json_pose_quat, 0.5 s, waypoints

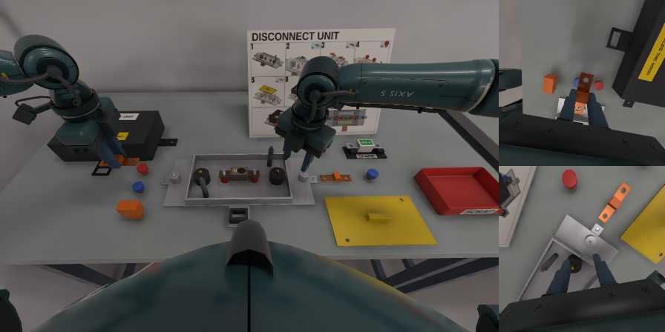R 444 -114 79, 7 -1 -100, -67 -74 -4, 42. L 419 295 115, 0 0 -100, 100 1 0, 21. Base. Head 0 50. Camera 106 0 460, 64 0 -77, 0 -100 0
{"right": {"position": [0.444, -0.114, 0.079], "rotation": [0.008, -0.933, 0.358, -0.032], "gripper": 0.042}, "left": {"position": [0.419, 0.295, 0.115], "rotation": [0.001, -0.705, -0.709, 0.000], "gripper": 0.021}, "base": [0.000, 0.000, 0.000], "head": [-0.001, 0.873]}

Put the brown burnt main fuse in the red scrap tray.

{"right": {"position": [0.445, 0.008, 0.073], "rotation": [0.000, -0.748, 0.664, -0.004]}, "left": {"position": [0.419, 0.296, 0.114], "gripper": 0.012}}
